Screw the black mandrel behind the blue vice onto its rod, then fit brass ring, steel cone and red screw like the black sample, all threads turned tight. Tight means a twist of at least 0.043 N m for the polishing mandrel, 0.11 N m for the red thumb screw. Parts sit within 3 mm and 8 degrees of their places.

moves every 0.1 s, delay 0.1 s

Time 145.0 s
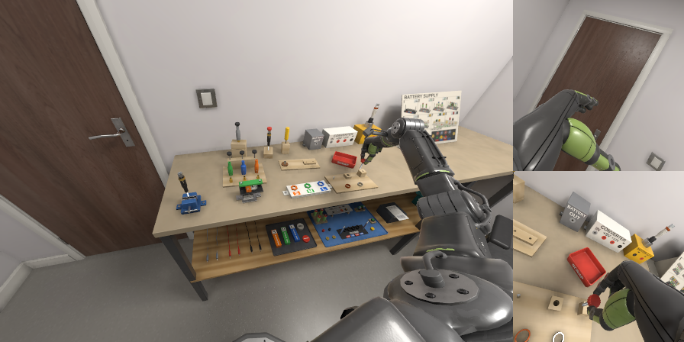C540 R614605403500600500507500600009t515529624i516561626m507545563r490542556l478542551e606575306 L398512290523516596587541472096t515512623i521394624m504394625r487393622l472396602e371569197 E475539

R447484486500488500500e506499494
R447485486500487501500e501502498
R447487487500487501500e498503502
R447487488500486501500
R447487487500485500500
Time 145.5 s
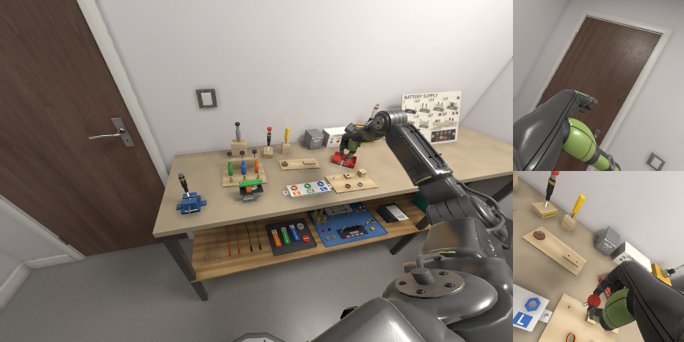C540 R585598397500600500483500599009t515530624i516561626m507545563r490542556l478542551e607576305 L398512290523516596587541472096t515512623i521394624m504394625r487393622l472396602e371569197 E475539

R447488487500484500500
R447488487500484501500
R447488488500484501500
R447489488500484500500
R447489487500483500500
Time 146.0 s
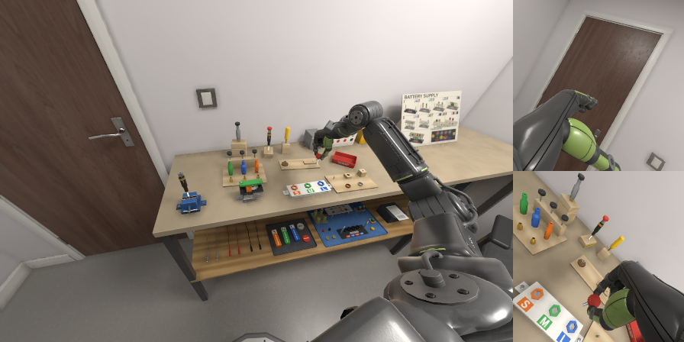C540 R555591390500600501455500589009t515530624i516561626m507545563r490542556l478542551e598579312 L398512290523516596587541473096t515512623i521394624m504394625r487393622l472396602e371569197 E475539

R448489487500483500500t503517495
R448489487500483500500
R448490487499483500500
R448490487500483501500
R448489487500483501500
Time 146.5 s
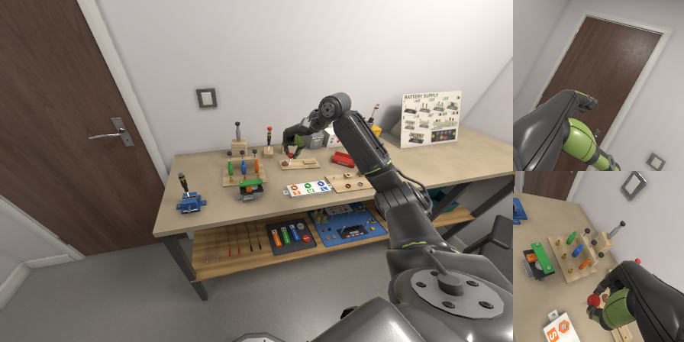C540 R526586383500600500428500570009t516529624i516561626m507545563r490542556l478542551e583580323 L398512290523516596587541473096t515512623i521394624m504394625r487393622l472396602e371569197 E475539

R448489487500484500500
R448490487500484500500
R448490487500483500500
R448490487500484501500
R448490487500485501500
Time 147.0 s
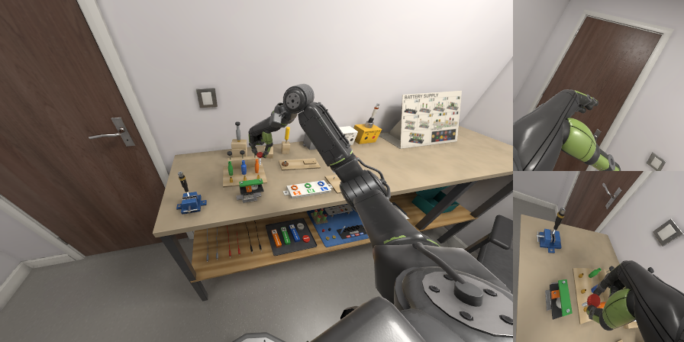C540 R497581377500600500410500543009t516529624i516561626m507545563r490542556l478542551e562577331 L398512290523516596587541473096t515512623i521394624m504394625r487393622l472396602e371569197 E475539

R448490488500485500500
R448490488501485500500
R448490487501486501500
R449491487500487501500
R449491487500487501500
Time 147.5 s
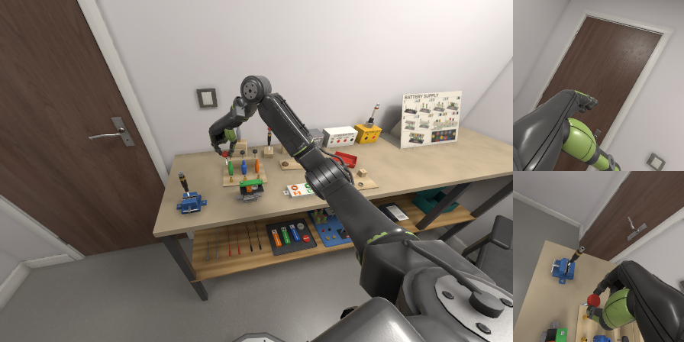C540 R467576370500600500401500517009t516529624i516561626m507545563r490542556l478542551e539570334 L398512290523516596587541473096t515512623i521394624m504394625r487393622l472396602e371569197 E475539

R449491487500488501500
R450492488500489500500
R456494489501491500500
R465496491501493501500
R477500494500496501500
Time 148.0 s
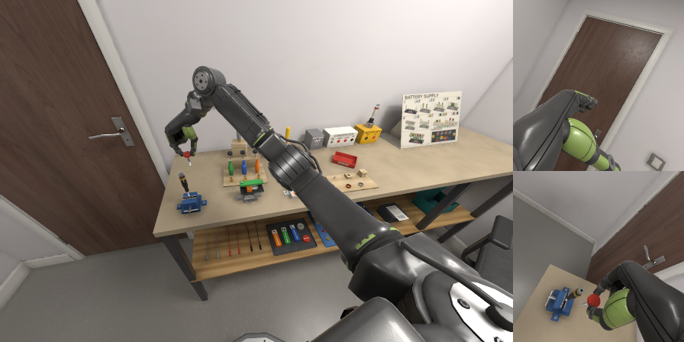C540 R440573364501600500400501496009t516529624i516561626m507545563r490542556l478542551e516558329 L398512290523516596587541473096t515512623i521394624m504394625r487393622l472396602e372569197 E475539

R486502496500498501500
R494502498
hold
hold
hold
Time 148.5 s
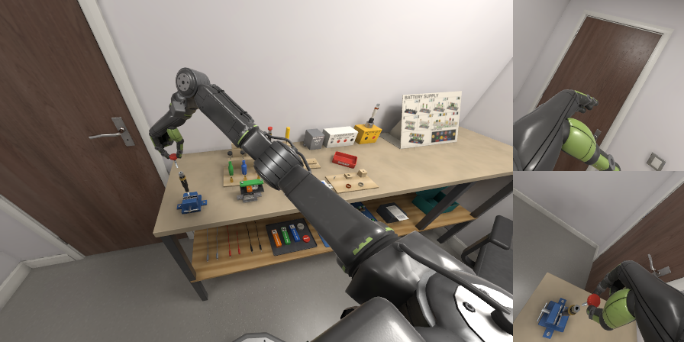C540 R434574363500600500400500492009t516529624i516561626m507545563r490542556l478542551e513557328 L398512290523516596587541473096t515512623i521394624m504394625r487393622l472396602e372568197 E475539

hold
hold
R503499500
R504499500
hold
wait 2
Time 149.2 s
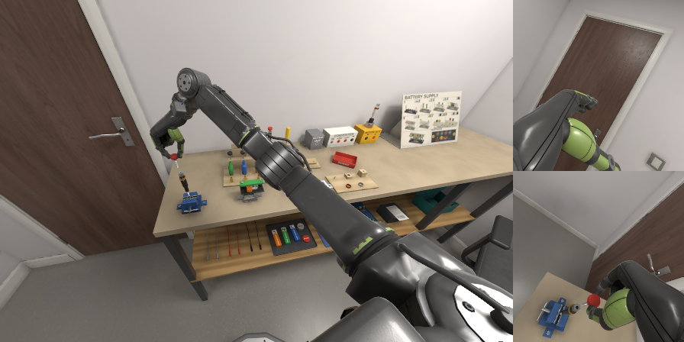C540 R435574363500600500400500493009t516529624i516561626m507545563r490542556l478542551e513557328 L398512290523516596587541473096t515512623i521394624m504394625r487393622l472396602e372569197 E475539

R502500499
R502502499
R503504499
R503504498
R503503498
R502504499
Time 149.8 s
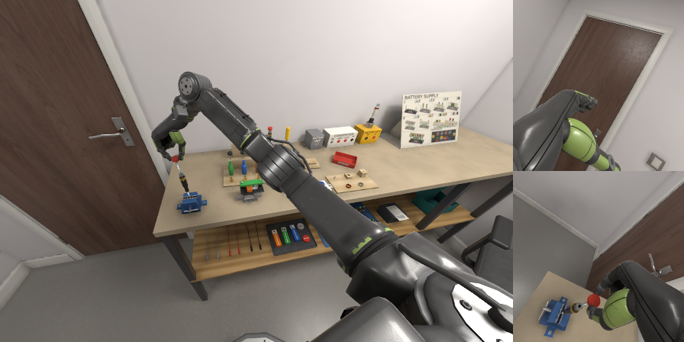C540 R436576362500600500400500493009t516529624i516561626m507545563r490542556l478542551e514560328 L398512290523516596587541472096t515512623i521394624m504394625r487393622l472396602e372569197 E475539

R502504499
R502504499
R501504499
R501504499
R502504499
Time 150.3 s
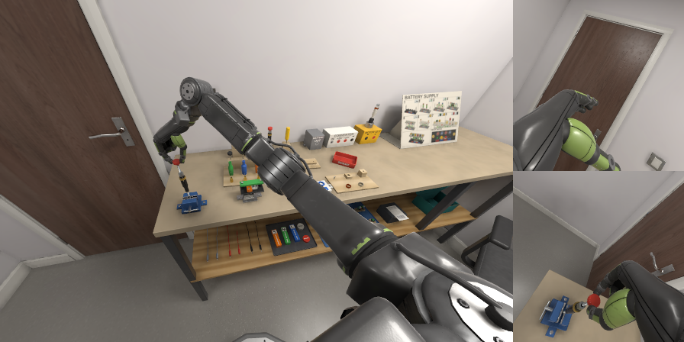C540 R435579362500600500400500493009t516529624i516561626m507545563r490542556l478542551e515562328 L398512290523516596587541473096t515512623i521394624m504394625r487393622l472396602e372569197 E475539

R502504499
R502504499
R502504499
R502504500
R502504500
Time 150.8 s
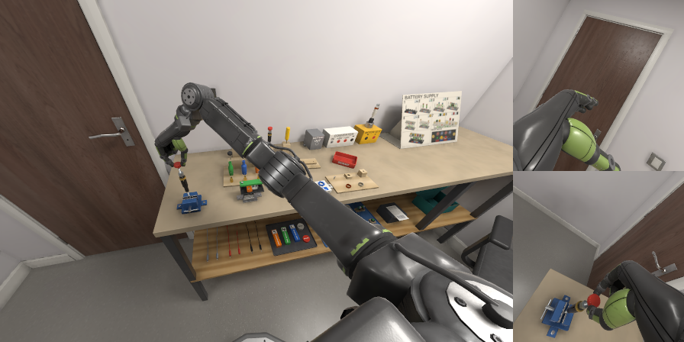C540 R436582362500600500400500493009t516529624i516561626m507545563r490542556l478542551e516564328 L398512290523516596587541473096t515512623i521394624m504394625r487393622l472396602e372569197 E475539

R502504499
R501504499
R501504499
R502504499
R502504500
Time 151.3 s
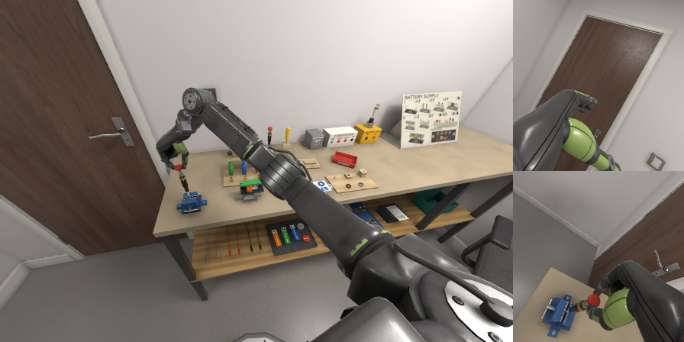C540 R436585362500600500400500493009t516529624i516561626m507545563r490542556l478542551e516566328 L398512290523516596587541473096t515512623i521394624m504394625r487393622l472396602e372569197 E475539

R502504500
R501504499
R501504499
R502499499
hold
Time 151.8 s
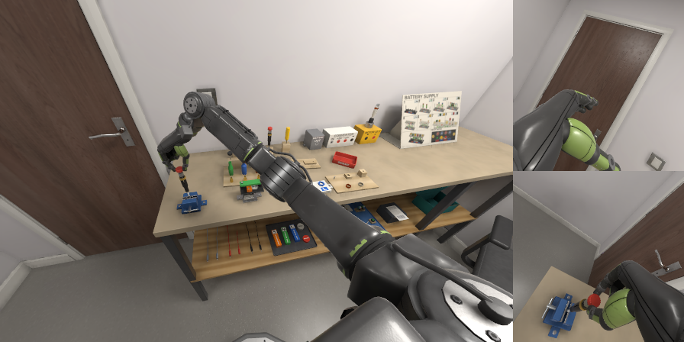C540 R436586362500600500400500493009t516530624i516561626m507545563r490542556l478542551e516567328 L398512290523516596587541473096t515512623i521394624m504394625r487393622l472396602e371569197 E475539

hold
hold
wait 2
Rt502519494i503481493
Rt501508498i501492498m500500501r500500501l500500501
Rt500495500i500504500m500500502r500499502l500499502
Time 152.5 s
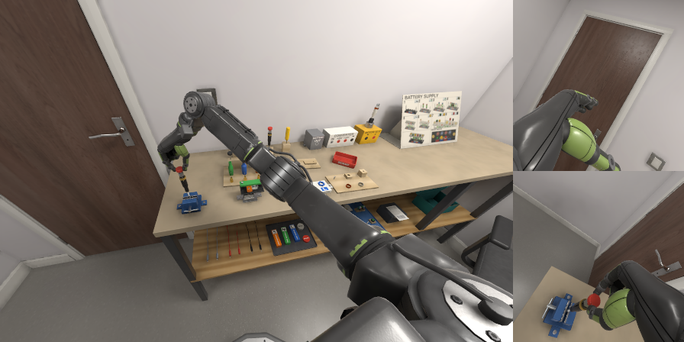C540 R436586362500600500400500493009t516530624i517561626m507545563r490542556l478542551e516567328 L398512290523516596587541473096t515512623i521394624m504394625r487393622l472396602e372569197 E475539

Rt498495500i501504500m500500503r500499503
Rt493498500i506502500m500500503l501499502
Rt488502500i511498500r500500502
Rt487506500i512494500m500500502l501500501
Rt492508500i507493500r500500501l500500501
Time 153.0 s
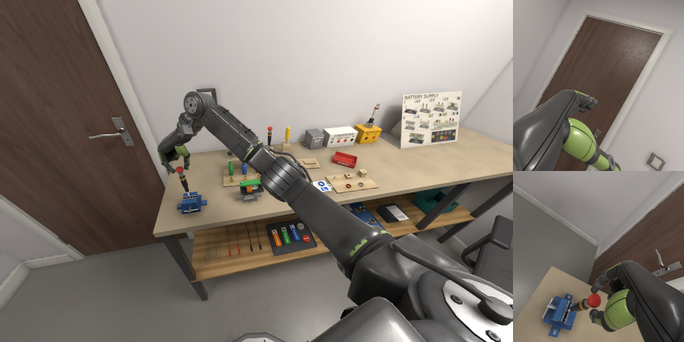C540 R436587362500600500400500493011t504528624i528562626m507545567r490541560l478541554e516567328 L398512290523516596587541473096t515512623i521394624m504394625r487393622l472396602e372569197 E475539

Rt502511499i500490498r500500501l500500501
Rt510515498i493485495m500500501r500500501
Rt513516497i491483494r500500501
Rt514509499i493487495l501500501
Rt514509498i493487494m500500501r500500501
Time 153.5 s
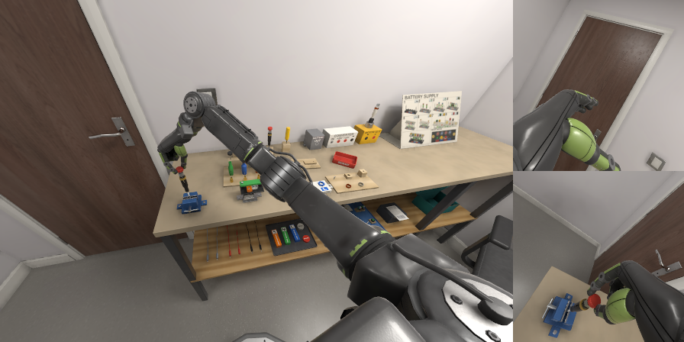C540 R436586362500600500400500493000t505536624i528556626m507545568r490541561l478541555e516567328 L398512290523516596587541473096t515512623i521394624m504394625r487393622l472396602e372569197 E475539

Rt514511497
Rt514512496i493485493
Rt513515495i493484493
Rt513516494
Ri494483492
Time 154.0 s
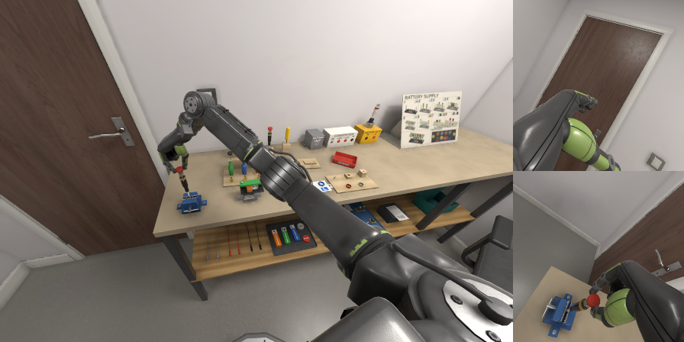C540 R436586362500600500400500493007t510531625i522560626m507545569r490541562l479541556e516567328 L398512290523516596587541473096t515512623i521394624m504394625r487393622l472396602e372569197 E475539

Rt511519493
Ri499481493
Rt502499500i499501500
Rt501496500i500504500
Rt500495500i500504500
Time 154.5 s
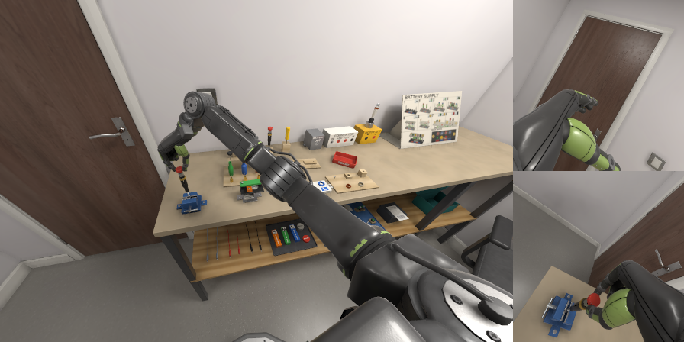C540 R436587362500600500400500493011t517528625i515563626m507545569r490541562l479541556e516567328 L398512290523516596587541473096t515512623i521394624m504394625r487393622l472396602e372569197 E475539

Rt495497500i504502500
Rt489501500i510499500
Rt485505500i513495500
Rt488507499i512493499
Rt497509499i504491499
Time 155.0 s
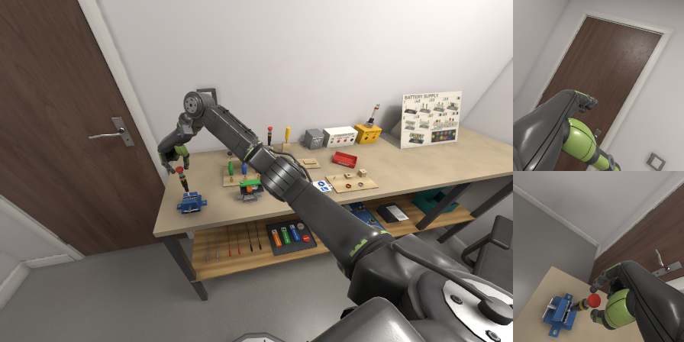C540 R436587362500600500400500493009t502529625i529561626m507545569r490541562l479541556e516567328 L398512290523516596587541473096t515512623i521394624m504394625r487393622l472396602e372569197 E475539

Rt507513499i495487497
Rt513516497i491483494
Rt515511499i492487495
Rt515510498
Rt514511497
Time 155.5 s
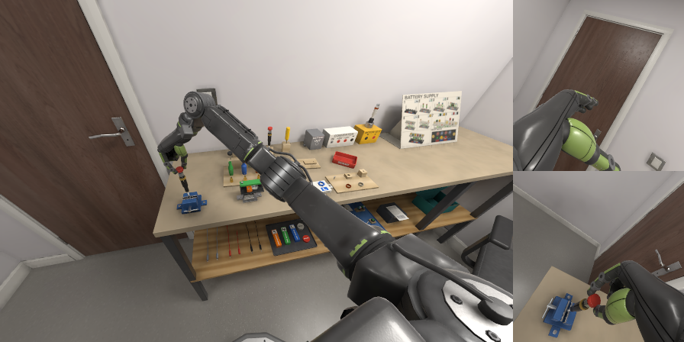C540 R436586362500600500400500493003t506533625i527557626m507545569r490541562l479541556e516567328 L398512290523516596587541473096t515512623i521394624m504394625r487393622l472396602e372569197 E475539

Rt514513496i494486494
Rt513515495i494485493
Rt513517494i494484492
Ri495483492
Rt511519493i496482493
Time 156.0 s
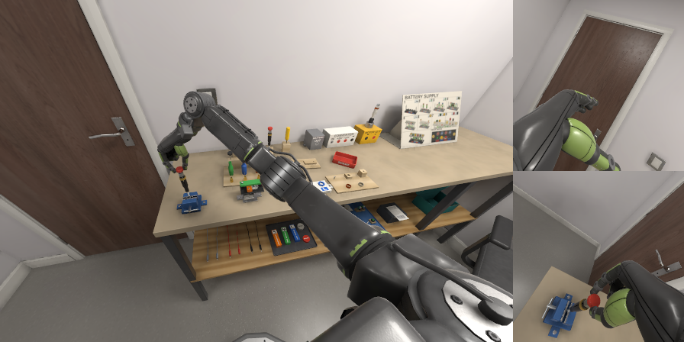C540 R436587362500600500400500492008t512530625i521560626m507545569r490541562l479541556e516567328 L398512290523516596587541472096t515512623i521394624m504394625r487393622l472396602e372569197 E475539

hold
Rt503500499i497501499
Rt501497499i499503499
Rt500496500i499504500
Rt497497500i502503500
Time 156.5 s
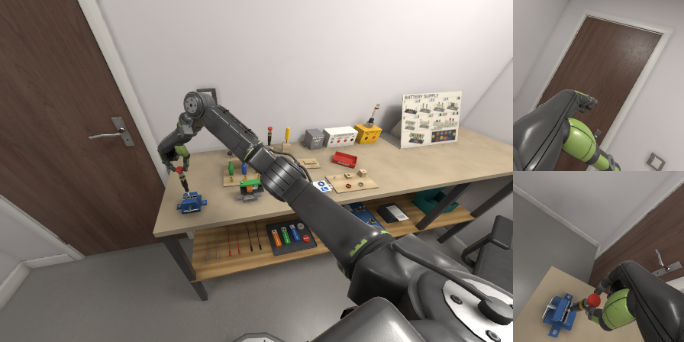C540 R436587362500600500400500493013t517527624i515564625m507545569r490541562l479541556e516568328 L398512290523516596587541473096t515512623i521394624m504394625r487393622l472396602e372569197 E475539

Rt492499500i508500500
Rt487504500i513496500
Rt486507500i513493500
Rt493508500i507493500
Rt503511499i498489498
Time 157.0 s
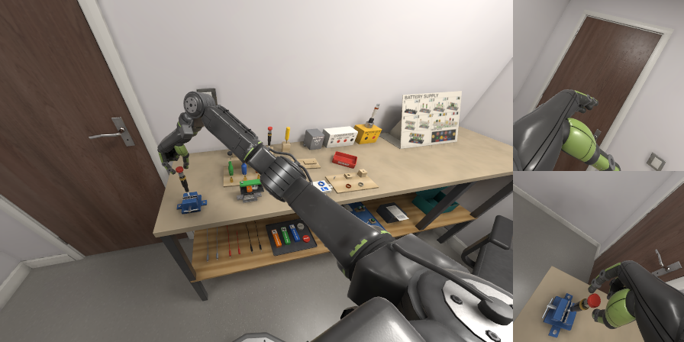C540 R436587362500600500400500493006t501531625i531559626m507545569r490541562l479541556e516567328 L398512290523516596587541473096t515512623i521394624m504394625r487393622l472396602e372569197 E475539

Rt511515498i492484495
Rt513516497i491483494
Rt515510498i493487495
Rt515511497i493487494
Ri493486493
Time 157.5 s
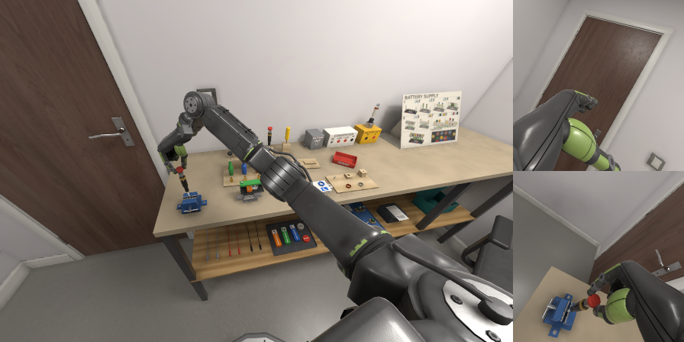C540 R436586362500600500400500493003t506533625i527557626m507545569r490541562l479541556e516567328 L398512290523516596587541473096t515512623i521394624m504394625r487393622l472396602e372569197 E475539

Rt514514496i493485493
Rt513516495i493485493
Rt513517494
Rt512518493
Ri498482493
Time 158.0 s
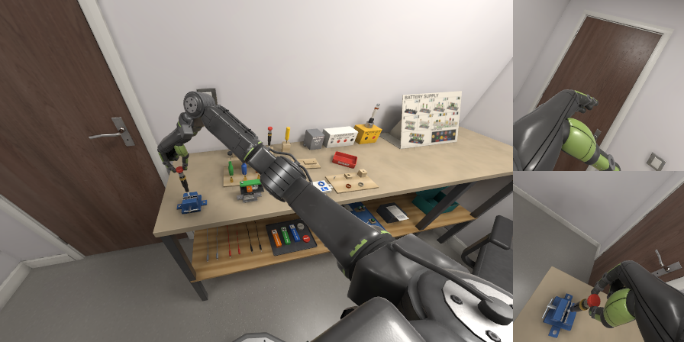C540 R436587362500600500400500493008t513530625i520561626m507545569r490541562l479541556e516567328 L398512290523516596587541473096t515512623i521394624m504394625r487393622l472396602e372569197 E475539

Rt509520493
Rt503498499i496502499
Rt502496500i498505500
Rt499496500i500504500
Rt494498500i506502500
